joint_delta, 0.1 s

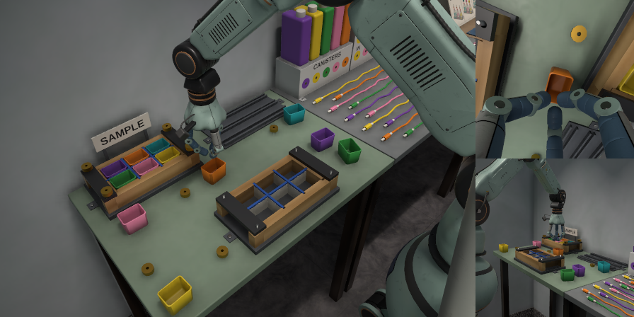R joints -16 34 89 -3 48 26, 510 148 884, -1 0 -100, 99 -15 -1, 9, tips 0 -14 144, 10 6 144, -10 6 144. Torso joints 251. Base. Camera -93 534 1496, 59 -46 -67, -65 -76 -5

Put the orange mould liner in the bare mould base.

R512530453498507359512t500495503i506503503m494503503
